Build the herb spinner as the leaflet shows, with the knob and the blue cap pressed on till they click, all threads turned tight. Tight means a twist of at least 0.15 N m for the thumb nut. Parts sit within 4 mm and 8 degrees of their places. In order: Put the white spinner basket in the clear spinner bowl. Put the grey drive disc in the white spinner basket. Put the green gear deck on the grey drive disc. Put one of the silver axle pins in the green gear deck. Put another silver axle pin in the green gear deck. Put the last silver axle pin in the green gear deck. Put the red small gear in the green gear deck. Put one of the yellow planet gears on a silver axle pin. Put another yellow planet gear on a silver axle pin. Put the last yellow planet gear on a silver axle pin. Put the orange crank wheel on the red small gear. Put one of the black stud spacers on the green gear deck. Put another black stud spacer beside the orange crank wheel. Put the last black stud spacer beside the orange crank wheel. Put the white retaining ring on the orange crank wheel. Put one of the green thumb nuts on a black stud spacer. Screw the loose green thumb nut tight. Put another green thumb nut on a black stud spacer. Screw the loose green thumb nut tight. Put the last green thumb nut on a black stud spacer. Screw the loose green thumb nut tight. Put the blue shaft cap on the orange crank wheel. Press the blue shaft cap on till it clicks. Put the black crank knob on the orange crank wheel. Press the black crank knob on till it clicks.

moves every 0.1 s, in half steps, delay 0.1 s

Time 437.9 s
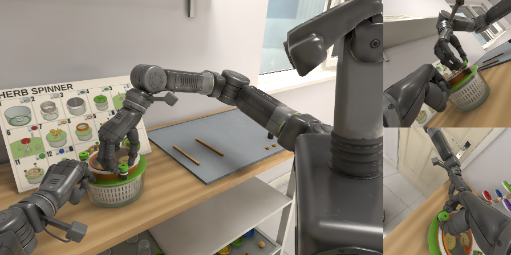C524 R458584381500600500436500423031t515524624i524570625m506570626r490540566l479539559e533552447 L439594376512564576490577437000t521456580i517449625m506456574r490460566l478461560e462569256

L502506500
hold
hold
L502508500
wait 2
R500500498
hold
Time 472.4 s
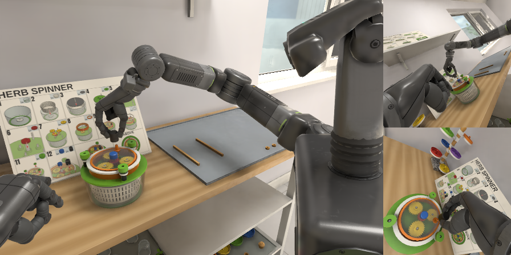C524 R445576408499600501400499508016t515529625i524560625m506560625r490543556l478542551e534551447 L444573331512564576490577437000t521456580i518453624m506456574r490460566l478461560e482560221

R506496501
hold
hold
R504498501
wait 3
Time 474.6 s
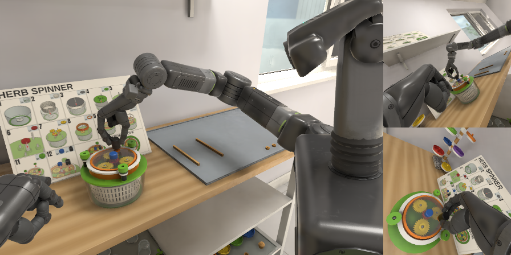C524 R446581406499600501400499508016t515529625i524560625m506560625r490543556l478542551e534553448 L444573331512564576490577437000t521456580i518453624m506456574r490460566l478461560e482560221

R502510500e502500502
R504506501
R502498500t502516495i498492497
R502498500t502517495i498491497m500494497
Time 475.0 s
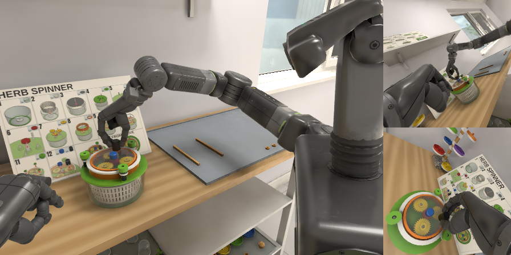C524 R446582406499600501400499508016t515529624i524560625m506560625r490543556l478542551e535553448 L444573331512564576490577437000t521456580i518453624m506456574r490460566l478461560e482560221

hold
hold
hold
hold
R502496502t502514496i499492498m500495498
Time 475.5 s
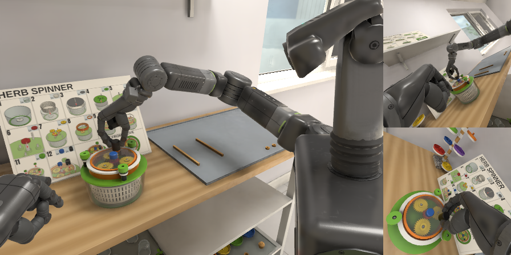C524 R446582406499600501400499508016t515529624i524560625m506560625r490543556l478542551e535553448 L444573331512564576490577437000t521456580i518453624m506456574r490460566l478461560e482560221

Rt501506498i499497499m500498499
Rt500499500i499500500m500501500
Ri500501500m500501500
Rt500499500i500502500m500502500
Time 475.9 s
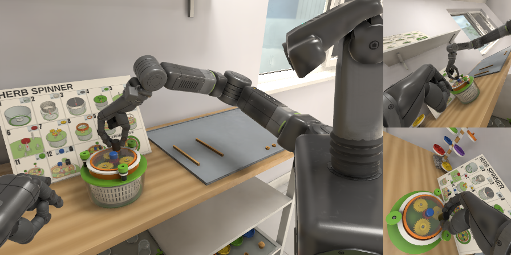C524 R446582407499600501400499508019t515527624i523561625m506561625r490543556l478542551e535553448 L443573331512564576490577437000t521456580i518453624m506456574r490460566l478461560e482560221

R504496499t500498500i500502500m500502500
R504494499t500496500i500505500m500505500
R502492500t500494500i500508500m500509500r500499502l500500503
R502486502t500497500r500498506l501498505
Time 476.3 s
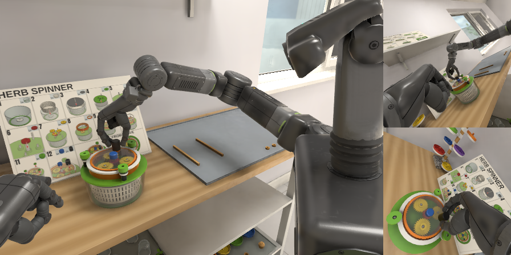C524 R447582406499600501400499508026t515524625i524565625m506565625r490543556l478542551e535552448 L444573331512564576490577437000t521456580i518453624m506456574r490460566l478461560e482560221

R502478502r500498504l501497504
R502472500r500498506l501498504
R500470500500500502500r500499505l500499504
R494476501499500508500l500500503
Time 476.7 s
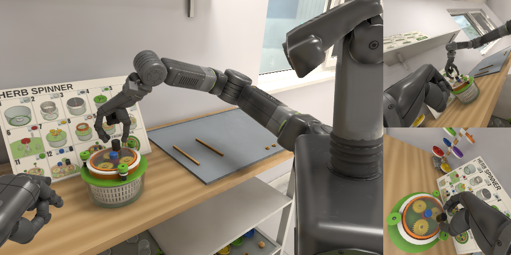C524 R446578406499600501400499508034t515522624i524571625m506571625r490541561l479539556e535551448 L444573331512564576490577437000t521456580i518453624m506456574r490460566l478461560e482560221

R486484502500500514500r500500502
R482494503501500518500
R482500503503500518500r500500501
R490504502502500512500
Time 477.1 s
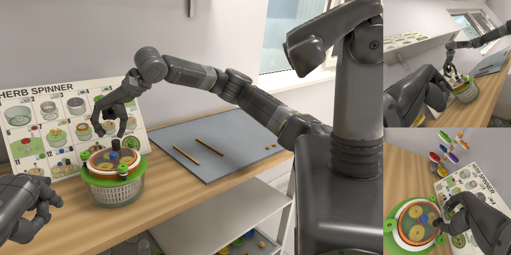C524 R443575407490599501401489508034t515522624i524571625m506571625r490540566l478539559e535552448 L444573331512564576490577437000t521456580i518453624m506456574r490460566l478461560e482560221

R498506502
hold
R502500502
R502498500
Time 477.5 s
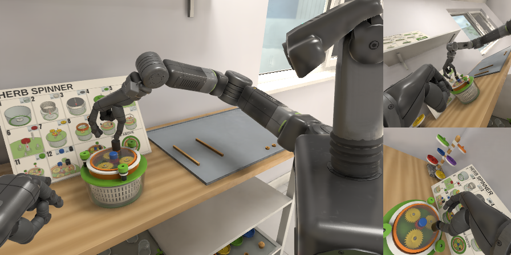C524 R441576407486599502401486508034t515522624i524571625m506571625r490540566l478539559e535553449 L444573331512564576490577437000t521456580i518453624m506456574r490460566l478461560e482560221

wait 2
R502504500
R500512500
R500518502
R498524502500500500500
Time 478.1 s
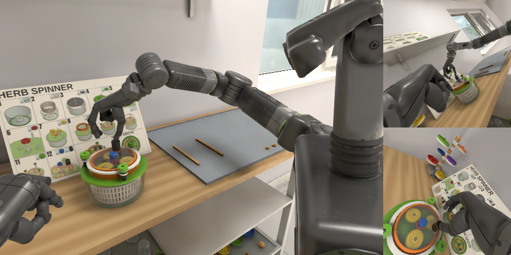C524 R441577407486599502401486508034t515522624i524571625m506571625r490540566l478539559e535553449 L444572331512564576490577437000t521456580i518453624m506456574r490460566l478461560e482560221

R499528504
R499530504500500500500t501500500
R499534504
hold
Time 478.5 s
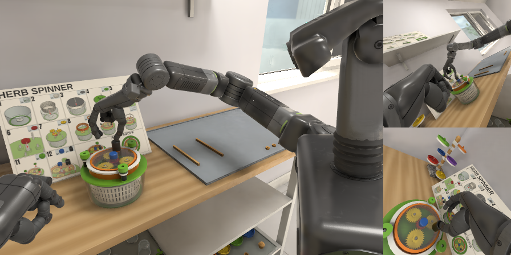C524 R442577407485599501401485508033t514523624i524571625m506571625r490540566l478539559e535554449 L444572331512564576489577437000t521456580i518453624m506456574r490460566l478461560e481560222

R497536505t502499501
Rt502498502
R494536503
Rt503497502
Rt503497502
R495538505
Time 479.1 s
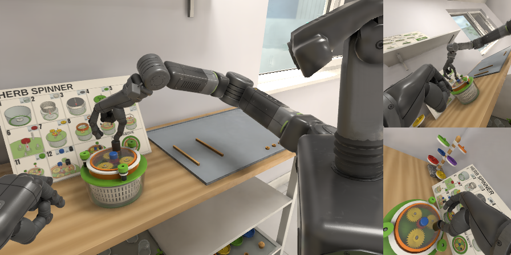C524 R442577406485599501401485508032t514524624i524571625m506571625r490540566l478539559e535554449 L444572331512564576489577437000t521456580i518453624m506456574r490460566l478461560e481560222

Rt504497502
R496504503500500500500t504493502i500504500m500503500
R496512503t504486501i500509500m500509500
R496518503t504478500i500512500m500512500
R502510502t504480499i500509500
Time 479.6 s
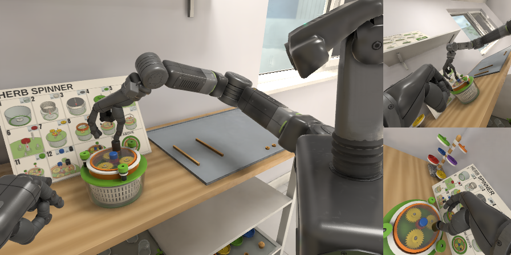C524 R441577407486599501401486508040t515520625i524575625m506575625r490540566l478539559e534554448 L443573331512564576490577437000t521456580i518453624m506456574r490460566l478461560e481560222

R506498499t503480499m500505500
R506488499t502481499
R504476499
R506458499t498503500
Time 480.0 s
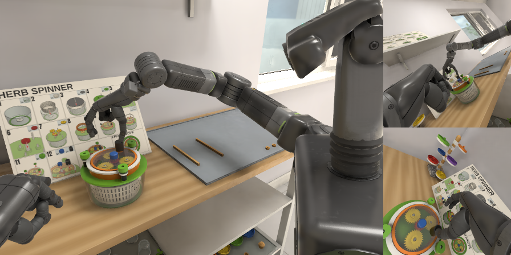C524 R441576407486599501401486508070t518499624i524584625m506584625r490540566l478539559e534553448 L443573331512564576490577437000t521456580i518453624m506456574r490460566l478461560e482560221

R510450496t497510501
R514458496t498511500
R521472493502500498500
R538484486e515482506
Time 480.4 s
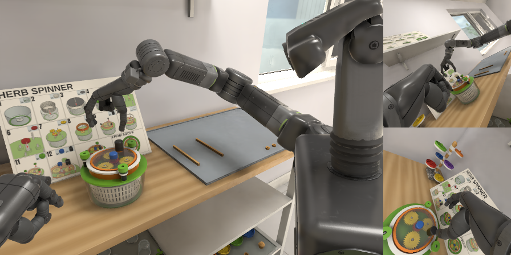C524 R442568406485599501401485508063t516506624i524584625m506584625r490540566l478539559e535550447 L444572331512564576490577437000t521456580i518453624m506456574r490460566l478461560e482560221

R559488477499500496500t499501500
R582490467499500494500
R597490461499500492500
R601492458499500492500
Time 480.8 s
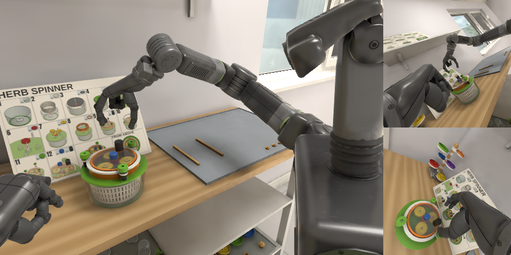C524 R453565402488599501401488508060t515509624i524584625m506584625r490540566l478539559e539547449 L444572331512564576490577437000t521456580i518453624m506456574r490460566l478461560e482560221

R603492458498500490500e530482510
R603492458498500490500e529476506
R603492458498500490500
R593492461498500490500
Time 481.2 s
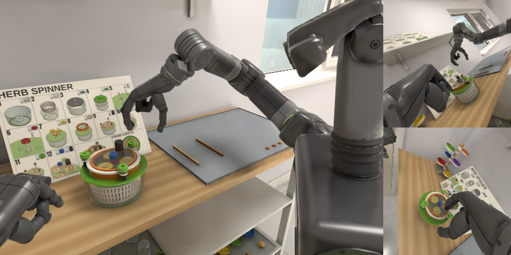C524 R473564393494600501401493508060t515510624i524584625m506584625r490540566l478539559e545544451 L444572331512564576490577437000t521456580i518453624m506456574r490460566l478461560e482560221

R582494465499500492500
R559494477501500494500
R538496486
R519496493
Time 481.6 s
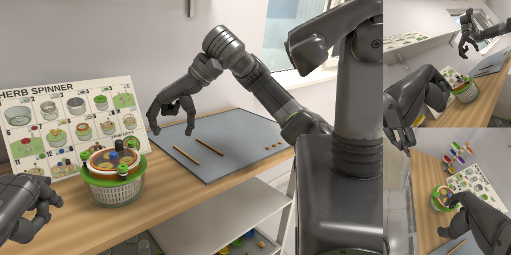C524 R490563386498600501400498508060t515510624i524584625m506584625r490540566l478539559e549540451 L444572331512564576490577437000t521456580i518453624m506456574r490460566l478461560e481560222

hold
hold
hold
hold
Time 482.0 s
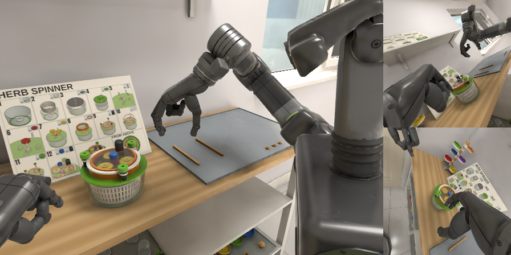C524 R492563385499600501400499508060t515510624i524584625m506584625r490540566l478539559e549539451 L443573331512564576490577437000t521456580i518453624m506456574r490460566l478461560e481560222

hold
hold
hold
hold
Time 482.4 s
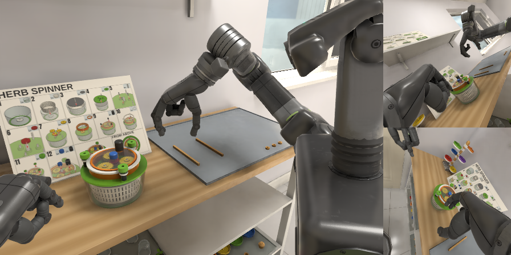C524 R492563385499600501400499508060t515510624i524584625m506584625r490540566l478539559e549539451 L444573331512564576490577437000t521456580i518453624m506456574r490460566l478461560e481560222

hold
hold
hold
hold
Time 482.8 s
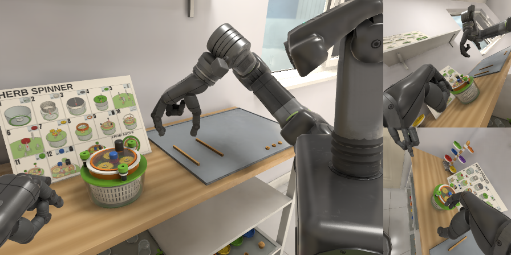C524 R492563385499600501400499508060t515510624i524584625m506584625r490540566l478539559e549539451 L444573331512564576490577437000t521456580i518453624m506456574r490460566l478461560e481560222

done
